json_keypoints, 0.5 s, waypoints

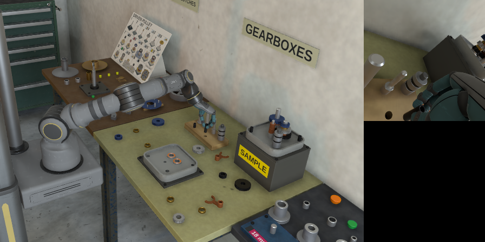R 636 -76 90, 0 0 -100, 64 -77 0, 3, tips 13 31 104, 21 47 105, 5 46 105. Base. Camera -259 -1198 947, 49 71 -51, 84 -53 6
{"arm": {"points": [635.5, -76.0, 210.3, 628.3, -67.1, 90.3, 643.0, -84.8, 90.3], "thumb": [12.7, 30.9, 104.2], "index": [20.5, 46.8, 105.4], "middle": [4.9, 46.1, 104.9]}, "base": [0.0, 0.0, 0.000]}

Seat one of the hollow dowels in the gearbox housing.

{"arm": {"points": [520.4, -179.1, 220.4, 513.8, -171.4, 100.4, 526.6, -186.8, 100.4], "thumb": [13.7, 41.9, 100.2], "index": [19.0, 40.8, 103.6], "middle": [5.0, 41.9, 103.1]}, "base": [-0.2, 0.0, 0.000]}
